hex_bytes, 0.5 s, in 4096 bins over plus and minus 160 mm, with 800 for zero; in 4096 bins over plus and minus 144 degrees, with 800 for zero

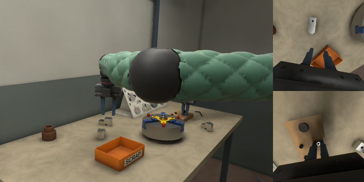R 317 410 1334, 0 100 0, 82 1 -57, 12. L -108 300 941, 0 100 0, 99 0 -11, 35. Base. Camera 451, 1 21 98, 100 -5 0

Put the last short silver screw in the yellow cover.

8037F86CE800800800FFF800800800800800800AF7800800800
